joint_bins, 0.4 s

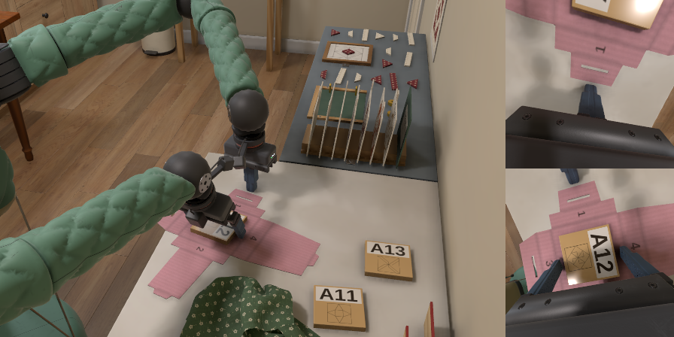R joints 100 24 -101 106 -82 54 -4, 709 142 16, 5 44 -90, 99 -10 0, 107. L joints 111 54 -115 112 96 -81 -41, 726 299 13, 1 6 -100, -99 10 0, 0. Torso joints 460. Camera 1096 -619 765, -30 76 -58, 93 37 0

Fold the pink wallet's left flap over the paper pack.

127 128 128 128 128 128 128 248 127 126 129 128 128 128 130 0 129
